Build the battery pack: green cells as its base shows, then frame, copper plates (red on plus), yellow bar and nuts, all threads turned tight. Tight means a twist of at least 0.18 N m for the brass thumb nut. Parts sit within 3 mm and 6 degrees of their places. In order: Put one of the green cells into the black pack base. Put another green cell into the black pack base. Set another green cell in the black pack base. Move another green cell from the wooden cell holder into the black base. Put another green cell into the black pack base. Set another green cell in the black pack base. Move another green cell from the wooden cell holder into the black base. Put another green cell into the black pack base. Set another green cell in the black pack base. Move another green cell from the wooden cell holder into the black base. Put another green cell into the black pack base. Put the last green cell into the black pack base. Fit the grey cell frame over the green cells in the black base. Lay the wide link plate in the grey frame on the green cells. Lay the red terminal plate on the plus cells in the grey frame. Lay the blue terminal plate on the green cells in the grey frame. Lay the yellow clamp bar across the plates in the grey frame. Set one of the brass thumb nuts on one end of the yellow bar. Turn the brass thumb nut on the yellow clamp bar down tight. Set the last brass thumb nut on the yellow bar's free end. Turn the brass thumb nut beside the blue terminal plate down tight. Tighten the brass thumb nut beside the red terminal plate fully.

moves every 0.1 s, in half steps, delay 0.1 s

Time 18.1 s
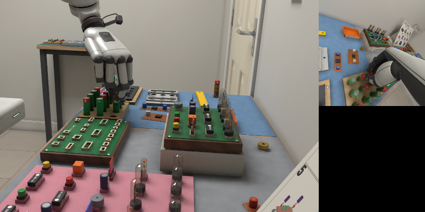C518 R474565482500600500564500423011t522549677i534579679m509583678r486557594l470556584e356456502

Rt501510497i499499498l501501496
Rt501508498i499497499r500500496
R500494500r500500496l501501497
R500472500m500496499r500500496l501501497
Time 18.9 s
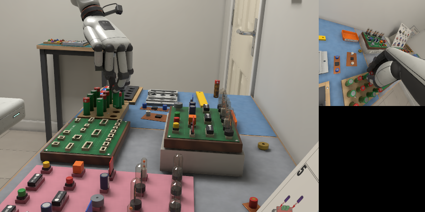C518 R474552482501600500564500423008t522552676i533580678m508583678r486558584l470558576e349456502

R493426538500478500500t501510497i499495499l500501497
R490458565499472501500r500502498
R486486589501470501500r500502498
R483500601501470501500
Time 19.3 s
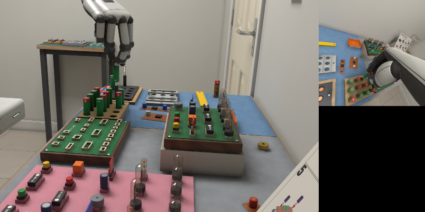C518 R473540490501600499574499433008t522552676i533580678m508583678r486559581l469559573e343456502

R483500601501470501500
R483500601503468500500
R484502602503468500500
R483502601503468500500
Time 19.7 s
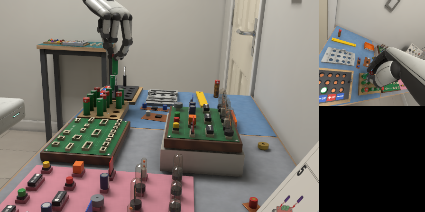C518 R470540512500600499588499452008t522552676i533580678m508583678r486560580l469559573e339456500

R483500601504468501500
R483500601504468501500
R484500602503468500500
R484502602503470500500
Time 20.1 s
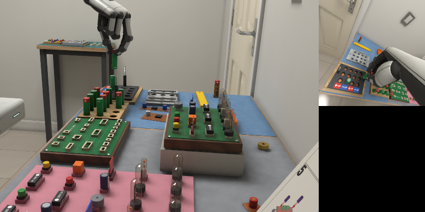C518 R466540537500600499597500477008t522552676i533580678m508583678r486560580l469559573e340456498

R486510595503474500500
R490542562
R493574530504494501500
R497572509t500509497i499495498m500494497r500501499
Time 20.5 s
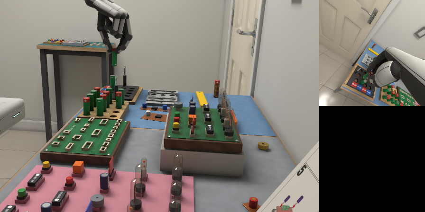C518 R464543553501600498600499491008t522552676i533580678m508583678r486560580l469559573e344456499

R500550500
R500526497
R499512496
hold
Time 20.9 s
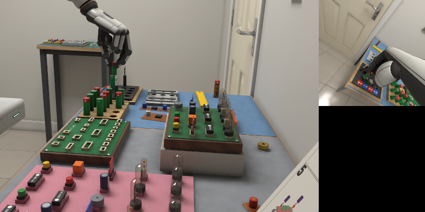C518 R463555555500600500600500492008t521552676i533580678m509582677r486561579l469559573e347456501

hold
hold
R499514499499500496500
R497530500497500494500
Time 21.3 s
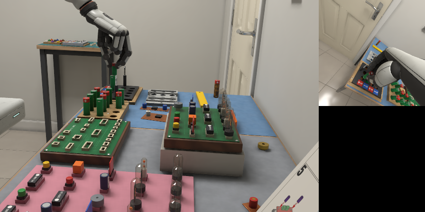C518 R463555555500600500600500492008t521552676i533580678m509582677r486561579l469559573e347456501

R497534500
R499528499
R500524497
R499522499
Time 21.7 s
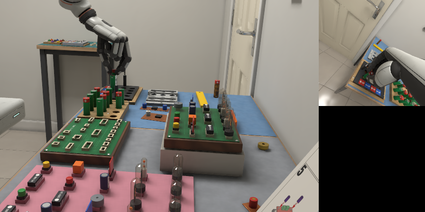C518 R463562555502600499600497492008t521552676i533580678m509582677r486561579l469559573e349456502

R499512499
hold
hold
hold
hold
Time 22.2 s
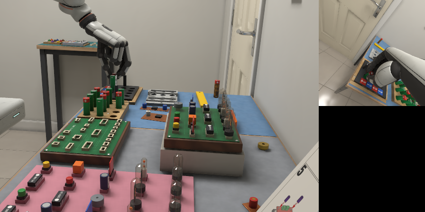C518 R463565555503600499600497492008t521552676i533580678m509582677r486561579l469559573e350456503

R499502499t500505499i500498499m500497499
R499506499t500499500i500499500m500499500
Ri500501500m500501500
Rt500499500i500502500m500502500
R499500499t500499500i500503500m500503500
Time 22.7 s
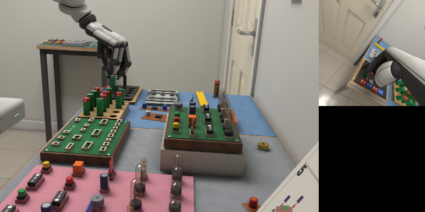C518 R463566555503600499600497492011t521550676i533580678m509583677r486561579l469559573e350456503

R499492499t500498500i500503500m500503500
R500468497t500498500i500503500
R500444494500502500500t500498500
R504432476500510500500t500497500i500505500m500502500r500500504l500499502
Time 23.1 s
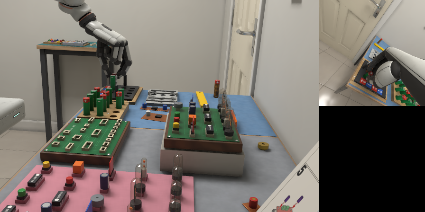C518 R463563555503600499600497492015t521548676i533583678m509586677r486561579l469559573e349456503

R509434453500520500500t500497500r500498505l501497508
R514458425501532501500t500497500r500497510l500499506
R517484402501540501500m500501500l500499503
R518500392500542503500i500501500r499500505l500500502
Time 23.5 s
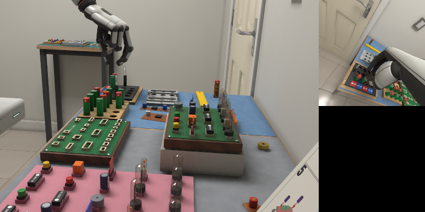C518 R466550543502600500596498474023t521544676i533588678m509588677r486558588l469557579e343456500

R520502394499542501500r500500503l501500502
R520502394499542501500r500500503l501500502
R520500394499544501500l501500502
R520498391499544501500r500499502l500500502
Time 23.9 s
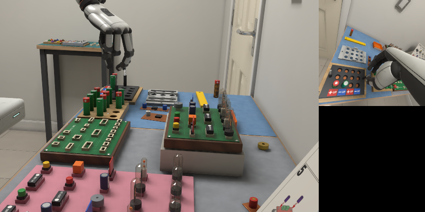C518 R470551520501600501584500445024t521544676i534589678m509589677r486558592l469557581e346456501

R520502394497542500500l500500502
R520512396497532500500l500499502
R516524406497520500500
R510532438497510500500l501499501
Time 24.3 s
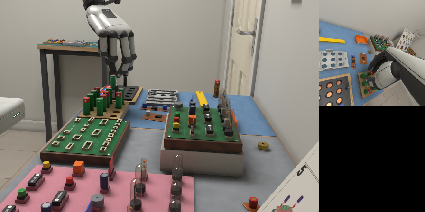C518 R473551500500600501568501426024t521544676i534589678m509589677r486557594l469556584e350456502

R504534470
R500526489
R499512496
hold
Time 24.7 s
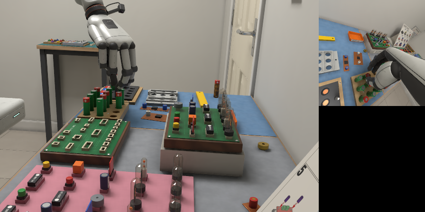C518 R475558492500600501564501424024t521544676i534589678m509589677r486557594l470555584e354456503

hold
hold
R499512499
R500526497t500502500i500499500m500498500
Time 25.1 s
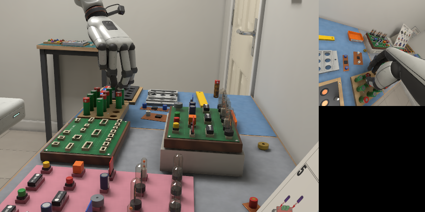C518 R475558492500600500564500423024t521544676i534589678m509589677r486557594l470555584e354456503

R500530497t500504500i500496500m500496500
R499526499
R497520500t500504500i500496500m500496500
R499512499t500503500i500496500m500496500
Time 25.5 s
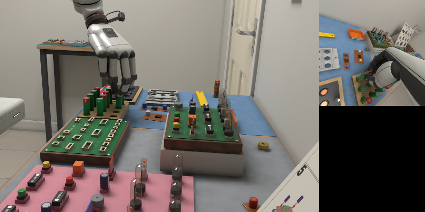C518 R475564491500600500564500424017t521547676i534586678m509586677r486557594l470555584e356456503

R499504499t500503500i500496500m500496500
Rt500503500i500496500m500496500
Rt500499500i500501500m500501500
Rt500504498i500499499m500499499r500501499l500500499
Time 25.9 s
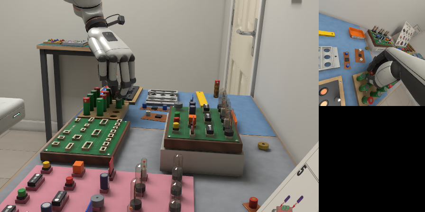C518 R475566491500600500564500424011t521550677i534582678m509582678r486557594l470555584e357456503

Rt501510497i499497499m500497498r500500496l500500496
Rt501512497i499495499m500495498r500500496l501501496
R499494499i499495498m500495498r500500496l501501496
R499472499i499494498m500494498r500500496l501501496
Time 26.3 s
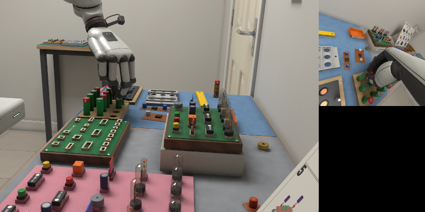C518 R475566491500600500564500424009t522552676i534582678m509582677r486557590l470556581e357456503

R499446499i499493498r500500496
R499418499i499494498r500501496l500501497
R499404501r500501496l500501497
R497408517
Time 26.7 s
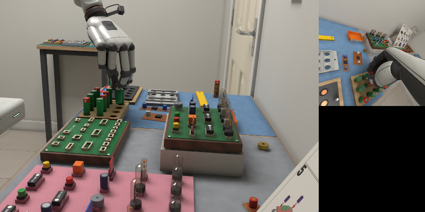C518 R475553491500600500564500423008t522552676i534581678m509581678r486557585l470557576e351456502

R496424538r499501496l500501497
R495456568
R496486591
R494502603r500502499l500501499
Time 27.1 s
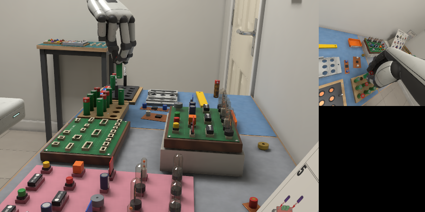C518 R474540502501600500564499423008t522552676i534581677m509581678r486558581l469559573e350456502

R493502605
R493500605
R494500603r499502499
R493502605
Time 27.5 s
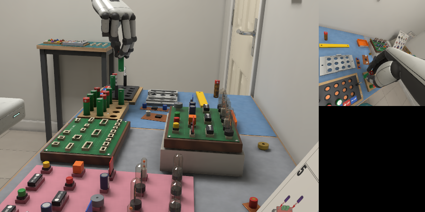C518 R473540522501600499564499423008t522552676i534581677m509581678r486560580l469559572e354456504

R493502605
R493502605
R493510596
R495542565
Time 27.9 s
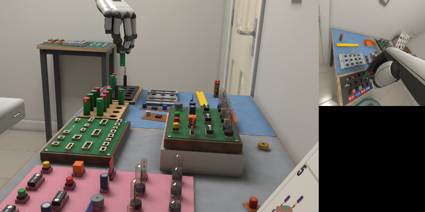C518 R472540545501600499564499423008t522552676i534581677m509581678r485561580l469560572e361457511

R498572531
R499570507
R499550499
R497524497
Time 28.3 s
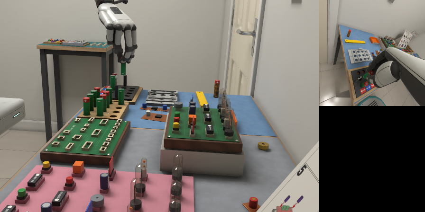C518 R471552554500600499564499423008t522552676i534581677m509581678r485561580l469560572e367459516

R497510497
hold
hold
hold
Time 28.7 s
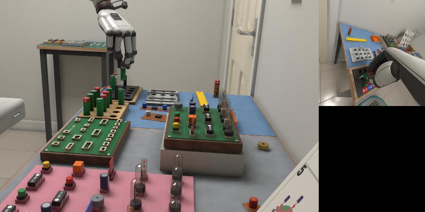C518 R471556554500600500564500423008t522552676i534581677m509581678r485561580l469560572e367459517

hold
R500514500499500499500
R500530503497500497500
R500534503
R499526499
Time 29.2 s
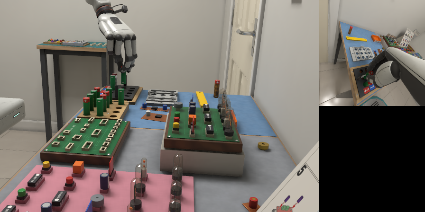C518 R472560554501600498564498424008t522552676i534581677m509581678r485561580l469560572e369459518

R499520499500500500500
R499520499
R499512499
hold
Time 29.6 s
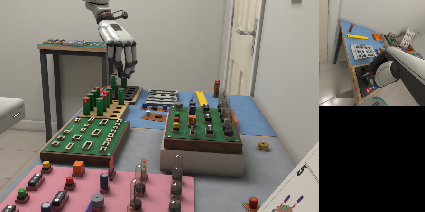C518 R472565554501600498564498423008t522552676i534581677m509581678r485561580l469560572e370460519

R499498499
hold
Rt501508498i499496499m500496498
R499502499t500503499i500499499m500498499
R499504499t500499500i500501500m500501500
Rt500499500i500501500m500501500
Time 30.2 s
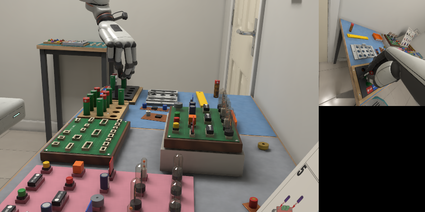C518 R472565554501600498564498423009t522551676i534582678m509581678r485561580l469560572e371460519

Rt500498500i500502500m500502500
R499496499t500498500i500502500m500503500
R499490499t500498500i500503500
R499470499i500501500
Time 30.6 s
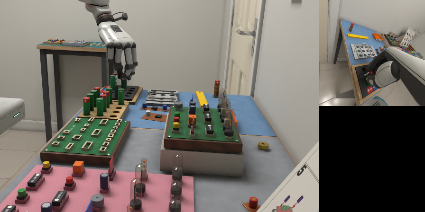C518 R472566554501600498564498423015t522549676i534585678m509585678r485561580l469560572e371460519

R497448494t500498500i500502500m500503500r500499502l500499502
R495432479t500496500i500503500m500504500r500499505l501497507
R495430459r501498505l500498505
R495454431r501498509l501498507
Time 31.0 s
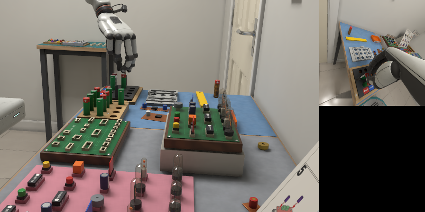C518 R471554552501600498564498424021t521545676i534588678m509588678r485560583l469557577e365458515

R492484408r500498507l501499506
R489498397r499501505l501499505
R487498398500500500500r499500503
R489500400l501500502
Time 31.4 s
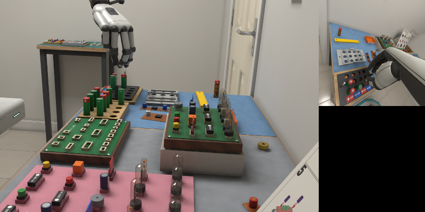C518 R470550532501600499565499424024t521544676i534589678m509589678r486559591l469556583e356456506

R489500397
R490498398r500499501
R490498398500502500500
R490498398
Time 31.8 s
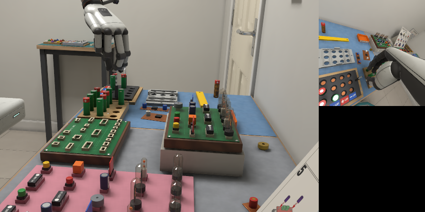C518 R468550513500600500565500424024t521544676i534589678m509589678r485558593l470556585e349456502

R489500397
R489500397
R489502400
R490514407
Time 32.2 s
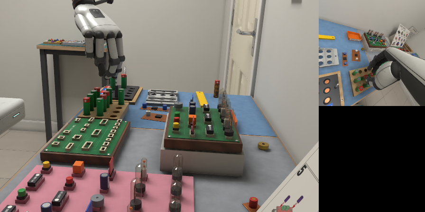C518 R465551489500600501564501424024t521544676i534589678m509589678r486557594l470556585e341456502

R493528415
R495536445
R497534477
R499522496
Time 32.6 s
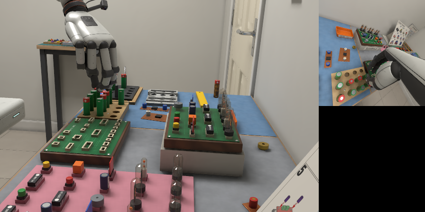C518 R464556474500600501564501424024t521544676i534589678m509589678r486557594l470556585e341456502

R499510499
hold
hold
hold
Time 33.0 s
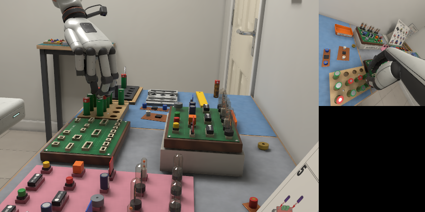C518 R464559473500600500564500423024t521544676i534589678m509589678r486557594l470556585e342456502

R500510500
R500520500t500502500i499498500m500497500
R500526500t500504500i499496500m500495500
R500524500
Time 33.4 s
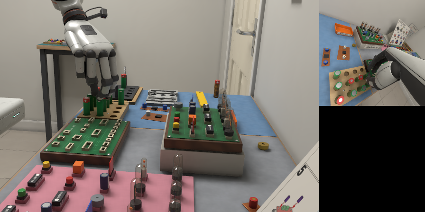C518 R464561473500600500564500423023t521544676i534588678m509589678r486557594l470556585e344456502

R499520499t500504500i500496500m500495500
R499512499t500503500i500496500m500495500
R499506499t500503500i500496500m500495500
Rt500499500i500496500m499500500
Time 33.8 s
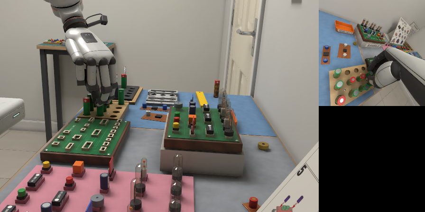C518 R464565473500600500564500423012t522549676i533583678m509582678r486557594l470556585e346456502

Rt500502499i500500499m500499499l500500499
Rt500508498i500499499m500497498r500500497l500500497
R500500500t501510497i499499499r500500496l501500496
Rt501508498i499497499m500496499r500500496l501501496
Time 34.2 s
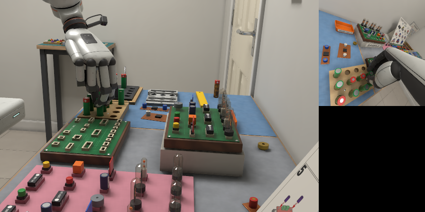C518 R464566473500600500564500423011t522550676i534582677m509581677r486557593l469556584e346456502

R500494500i499496499r500500496l501501496
R499472499r500501496l501501496
R499446499t500507498m499496498r500501496
R500420500t500508498r500501496l500501497
